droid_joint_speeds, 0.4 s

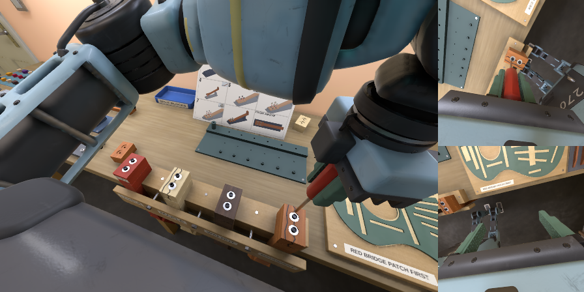R joints 40 114 23 126 132 -102 43, 291 -365 302, 0 0 -100, 0 -100 0, 110. L joints 133 0 -77 98 108 -100 -156, 346 -77 228, 0 1 -100, -98 -21 0, 26. Torso joints 404. Base. Head 20 48. Camera 188 27 448, 63 23 -74, 34 -94 0

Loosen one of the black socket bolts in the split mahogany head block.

[0.00, 0.00, 0.00, 0.00, 0.00, 0.00, 0.00, 0.00, -0.03, 0.01, 0.00, 0.04, -0.03, 0.03, -0.02, 1.00, 0.000, 0.000, 0.000, 0.000, 0.00, 0.00]
